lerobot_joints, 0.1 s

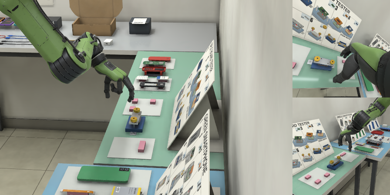R joints -16 40 108 -106 112, 292 -466 137, -2 -7 -100, -27 -96 7, 80, tips 15 -1 124, 24 94 125, 6 94 125, -10 41 66. Torso joints 892. Base. Camera -1255 -899 869, 89 19 -42, 20 -98 -2
{"j1.pos": -15.6, "j2.pos": 39.6, "j3.pos": 108.1, "j4.pos": -106.2, "j5.pos": 112.0, "grip.pos": 83, "thumb_x.pos": 14.8, "thumb_y.pos": -0.8, "thumb_z.pos": 124.2, "index_x.pos": 23.6, "index_y.pos": 94.1, "index_z.pos": 125.3, "middle_x.pos": 6.4, "middle_y.pos": 94.5, "middle_z.pos": 125.4, "ring_x.pos": -9.9, "ring_y.pos": 40.5, "ring_z.pos": 66.0, "t1.pos": 891.8, "forward.pos": 0.0, "left.pos": 0.0, "turn_left.pos": 0.0}

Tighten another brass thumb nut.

{"done": true}
